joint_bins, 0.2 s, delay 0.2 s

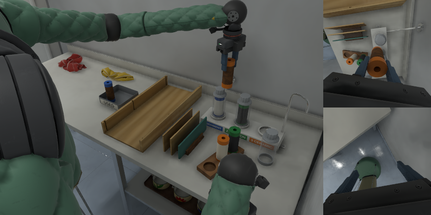R joints -10 28 -8 133 28 -115 27, 455 -294 131, 0 0 -100, 0 -100 0, 110. L joints 68 30 -68 89 -110 99 142, 857 105 326, 0 0 -100, 100 -2 0, 44. Torso joints 944. Base. Camera 113 -533 804, 44 69 -58, 82 -57 -6

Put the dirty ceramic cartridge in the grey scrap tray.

128 128 128 128 128 128 128 255 124 145 131 141 131 127 119 78 128 128 128 128
